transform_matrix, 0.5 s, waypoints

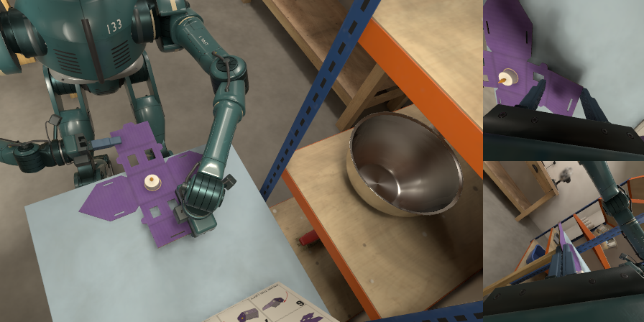R 299 -2 32, 1 100 -2, 32 2 95, 1. L 582 116 62, -15 -6 -99, 98 11 -16, 66. Base. Camera 845 12 824, -42 32 -85, 36 92 16
right matrix: -0.947 0.322 0.008 0.299 0.014 0.018 1.000 -0.002 0.321 0.947 -0.021 0.032; gripper: 0.001
left matrix: -0.120 0.981 -0.153 0.582 0.992 0.112 -0.060 0.116 -0.042 -0.159 -0.986 0.062; gripper: 0.066
base: 0.000 0.000 0.000

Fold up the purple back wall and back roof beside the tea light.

right matrix: -0.762 0.647 -0.020 0.315 0.037 0.075 0.997 0.001 0.647 0.758 -0.081 0.062; gripper: 0.000
left matrix: -0.130 0.980 -0.152 0.559 0.984 0.109 -0.141 0.113 -0.121 -0.167 -0.978 0.102
